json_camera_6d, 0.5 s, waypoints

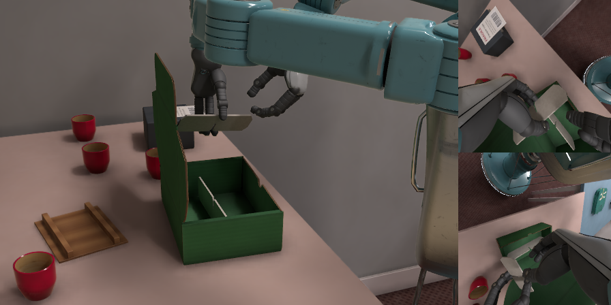R 52 -95 1045, -75 49 45, 26 84 -47, 26, tips 15 27 124, 21 67 126, 4 67 125. L -24 -58 1074, 20 90 -39, 36 -43 -82, 45, tips 16 -17 124, 21 -76 125, 5 -77 125. Base. Camera 525, 0 -92 -39
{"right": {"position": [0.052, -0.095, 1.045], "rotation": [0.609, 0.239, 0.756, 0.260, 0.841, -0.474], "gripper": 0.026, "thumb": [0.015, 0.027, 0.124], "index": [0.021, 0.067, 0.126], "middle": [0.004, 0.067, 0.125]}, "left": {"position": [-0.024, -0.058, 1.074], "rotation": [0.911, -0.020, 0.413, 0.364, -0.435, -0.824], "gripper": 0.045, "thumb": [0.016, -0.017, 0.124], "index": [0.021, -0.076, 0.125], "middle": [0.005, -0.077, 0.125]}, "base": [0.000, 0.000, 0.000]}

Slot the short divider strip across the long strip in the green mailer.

{"right": {"position": [0.037, -0.081, 1.054], "rotation": [0.606, 0.231, 0.761, 0.242, 0.858, -0.453], "gripper": 0.014, "thumb": [0.015, 0.033, 0.124], "index": [0.021, 0.061, 0.126], "middle": [0.004, 0.062, 0.125]}, "left": {"position": [-0.024, -0.058, 1.074], "rotation": [0.910, -0.020, 0.413, 0.364, -0.435, -0.824], "gripper": 0.030, "thumb": [0.017, -0.028, 0.123], "index": [0.021, -0.070, 0.124], "middle": [0.004, -0.072, 0.124]}, "base": [0.000, 0.000, 0.000]}
